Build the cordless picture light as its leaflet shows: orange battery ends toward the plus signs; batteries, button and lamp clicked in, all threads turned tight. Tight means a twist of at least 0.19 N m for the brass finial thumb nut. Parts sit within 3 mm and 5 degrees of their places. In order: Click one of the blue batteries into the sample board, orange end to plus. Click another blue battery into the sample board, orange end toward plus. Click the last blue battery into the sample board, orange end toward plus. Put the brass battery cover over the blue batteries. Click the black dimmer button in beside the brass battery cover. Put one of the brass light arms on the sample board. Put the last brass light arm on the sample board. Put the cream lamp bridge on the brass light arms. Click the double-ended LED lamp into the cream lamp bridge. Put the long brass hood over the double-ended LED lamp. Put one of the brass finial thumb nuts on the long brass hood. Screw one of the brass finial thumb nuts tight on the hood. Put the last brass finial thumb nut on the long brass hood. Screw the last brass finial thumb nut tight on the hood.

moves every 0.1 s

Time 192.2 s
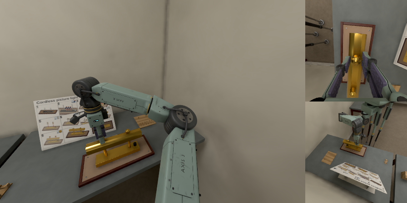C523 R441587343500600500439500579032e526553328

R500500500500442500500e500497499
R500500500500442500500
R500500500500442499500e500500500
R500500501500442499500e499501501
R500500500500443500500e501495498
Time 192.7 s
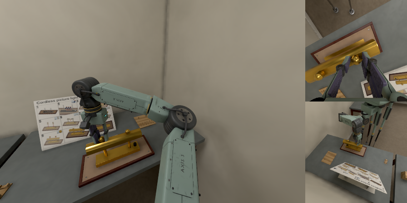C523 R441587343500600500401500488032e526554328

R500500500499443500500
R501500500500443500500e500499499
R500500500500441500500e500501500
R500500500500445500500
R500500500500461500500
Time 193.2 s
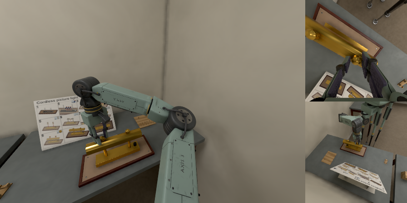C523 R441587343500600500455500411032e526555329

R500501500500483500500
hold
hold
R500500500500500500482
hold
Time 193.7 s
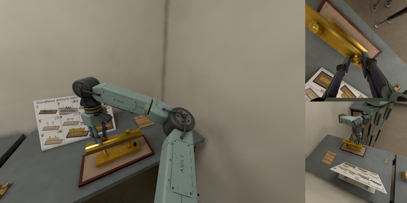C523 R441587343500600500462500407028e525556329

hold
hold
hold
hold
R500500500500502500500
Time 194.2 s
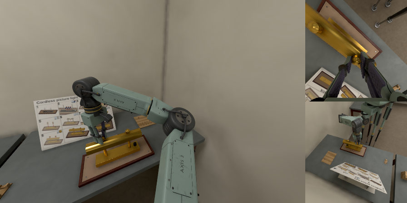C523 R441587343500600500462500407023e525556329

R500500500500519500500
R500500500500540500500
R500500500500554500500
R500500500500557500500e504478490
R500500501500557500500
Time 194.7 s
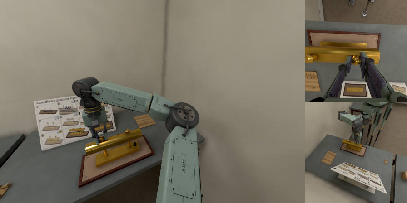C523 R441587343500600500408500461023e527550326

R500500501500557500500
R500500501500557500500e501493496
R500500501500557500500e501495497
R500500501500557500500e500501501
R500500501501557500500e500498499
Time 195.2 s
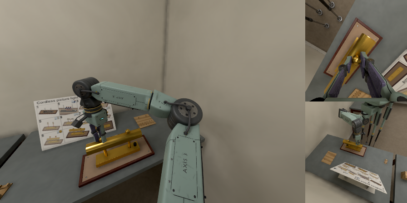C523 R441587343500600500419500558022e527545324

R500500501501557500500e500502501
R500500501500557500500e500497498
R500500501500558500500e500500500
R501500501501557500500e500501501
R501500501501557500500e500503502
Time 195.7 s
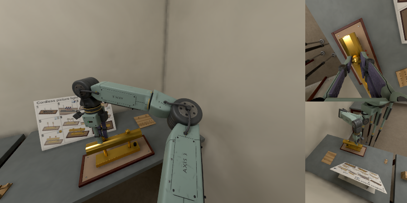C523 R441587343500600500506500600022e527545324

R501500501500558500500e500500500
R501500501500558500500e500499499
R501500500501558500500e499498499
R501500500501557500500e500499499
R501500500500557500500e500503502
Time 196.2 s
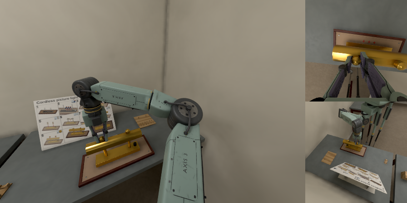C523 R441587343500600500589500546022e527544324

R501500500500558500500e500499500
R501500500500556500500e500500500
R501500500500557500500e500497498
R501500500500557500500e500501500
R501500500500558500500e500499500
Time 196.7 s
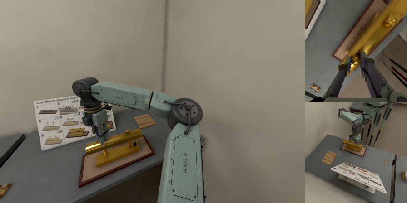C523 R441587343500600500586500449022e527544323

R500500500500559500500e500504502
R500500500500557500500e500497499
R500500500500556500500
R500500500500540500500
R500500500500519500500
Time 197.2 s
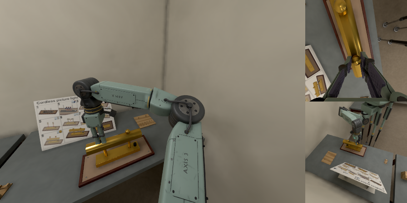C523 R441588343500600500518500402022e528541322

hold
hold
R500500500500499500510
R500500500500499500509
hold
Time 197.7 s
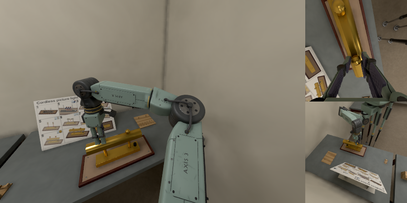C523 R441588343500600500518500402031e528541321

hold
R500500500500499500500
R500500500500482500500
R500500500500460500500e499517509
R500500500500447500500
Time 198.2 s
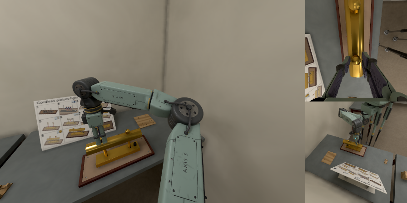C523 R441587343500600500551500414032e528544323

R500500500500443500500
R500500500500442500500
R500500500500443500500e495520510
R500501500500443500500e497512506
R500500500500443500500e499504502
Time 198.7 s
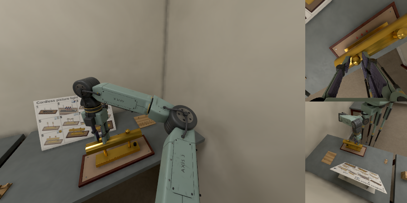C523 R441587343500600500600500498032e526553328

R500500500501442500500e499501501
R500500500500442500500e499500500
R500500500500442499500e499499500
R500500500500443500500e500497499
R500500500500444500500
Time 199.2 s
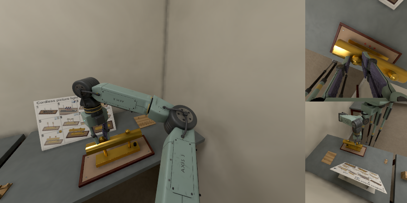C523 R441587343500600500553500585032e526553328

R500500500500443500500e500499499
R500500500500443500500
R500500500500442500500e500498499
R500500500500443500500e500499500
R500500500500442500500e501495498
